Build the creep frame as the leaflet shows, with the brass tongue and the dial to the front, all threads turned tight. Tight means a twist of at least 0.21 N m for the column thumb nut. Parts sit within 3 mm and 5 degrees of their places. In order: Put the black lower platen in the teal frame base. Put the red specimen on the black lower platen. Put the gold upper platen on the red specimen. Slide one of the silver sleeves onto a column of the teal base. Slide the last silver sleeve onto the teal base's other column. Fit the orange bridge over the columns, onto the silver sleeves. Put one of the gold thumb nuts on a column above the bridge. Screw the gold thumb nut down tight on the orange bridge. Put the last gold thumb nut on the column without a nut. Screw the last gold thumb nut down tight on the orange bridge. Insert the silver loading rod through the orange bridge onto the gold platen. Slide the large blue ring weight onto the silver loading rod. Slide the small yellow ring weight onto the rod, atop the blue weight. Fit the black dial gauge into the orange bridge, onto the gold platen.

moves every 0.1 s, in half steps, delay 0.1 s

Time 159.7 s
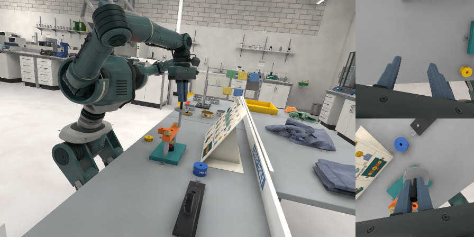C517 R509545453513598488431500428010e456488400 L517560562515599492451500413048e471527628

R479514608503492499500e537482568
R483534589503492499500
R488548560
R495550529
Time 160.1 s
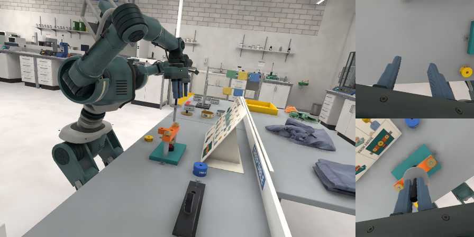C517 R504549475514598489436500423010e464484414 L517560562515599492451500413048e471527628

R499534506
R500514500
hold
R500498500
